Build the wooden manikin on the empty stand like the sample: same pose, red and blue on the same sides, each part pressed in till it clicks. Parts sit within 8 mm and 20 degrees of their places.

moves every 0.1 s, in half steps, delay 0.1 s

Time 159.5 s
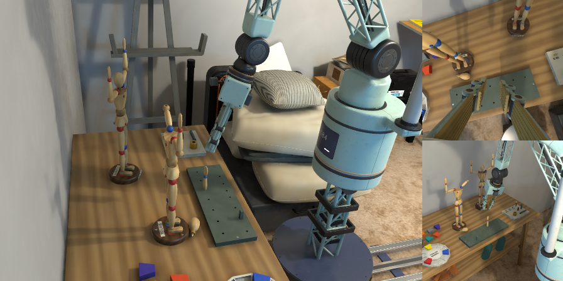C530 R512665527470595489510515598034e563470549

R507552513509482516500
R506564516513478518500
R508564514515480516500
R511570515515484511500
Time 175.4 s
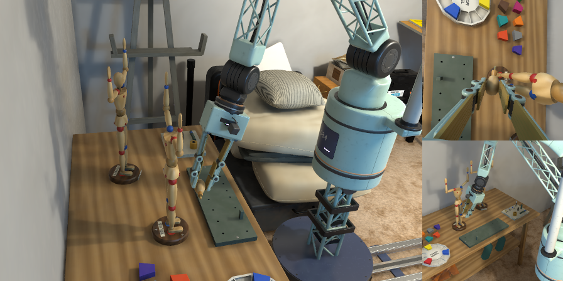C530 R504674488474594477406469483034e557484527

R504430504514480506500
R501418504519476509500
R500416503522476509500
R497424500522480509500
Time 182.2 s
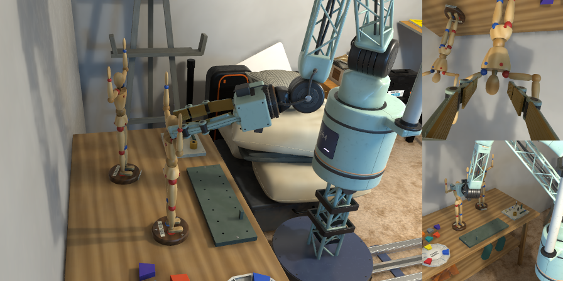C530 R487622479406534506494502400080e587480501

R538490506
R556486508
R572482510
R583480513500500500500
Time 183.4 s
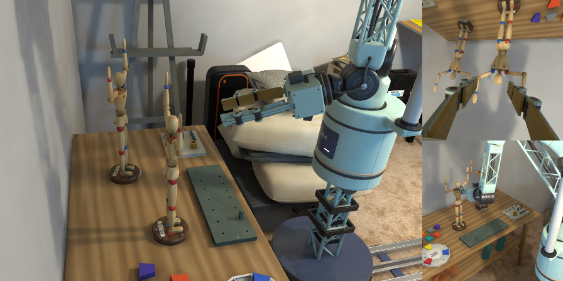C530 R520613485406534505495502400080e610469502

hold
hold
hold
hold
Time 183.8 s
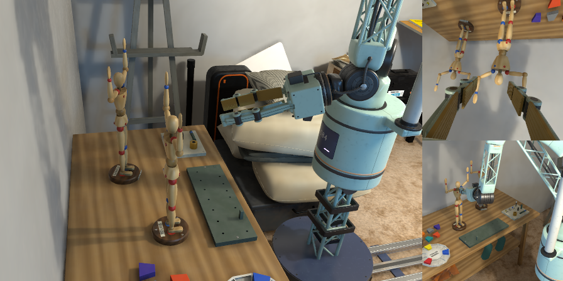C530 R520614485406534506494502400080e610469502

hold
hold
hold
hold
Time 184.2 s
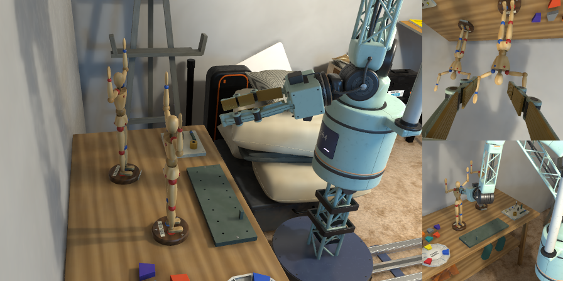C530 R520614485406534506494502400080e610469502

hold
hold
hold
hold
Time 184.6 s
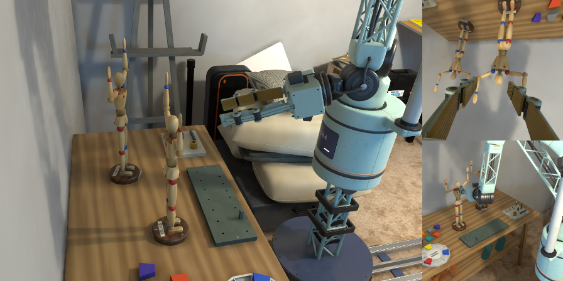C530 R520614485406534506494502400080e610469502

done
